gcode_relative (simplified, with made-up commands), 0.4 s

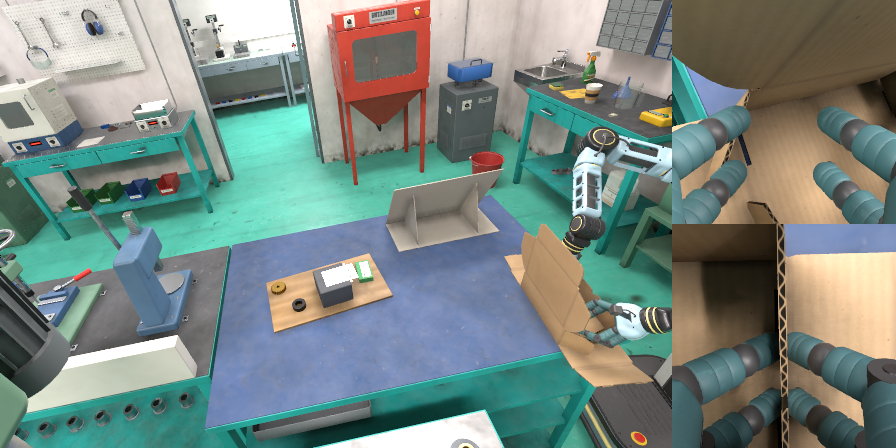R 503 -122 23, 36 1 -93, 4 -100 0, 0, tips 19 -6 128, 19 6 128, -19 7 128, -19 -6 128. L 513 112 95, 53 -51 -67, -30 -86 41, 36, tips 18 26 131, 19 -26 131, -19 -30 132, -19 26 131. Base. Camera 1070 717 936, 9 -81 -58, -99 -2 -13

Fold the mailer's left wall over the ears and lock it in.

T1 G91 G1 X-0.3 Y0.8 Z0.3
T2 G91 G1 X-33.4 Y84.6 Z-2.9 A1.0 B24.2 C1.1 S35.4
T2 M100 (middle) 0.0 6.1 -1.8
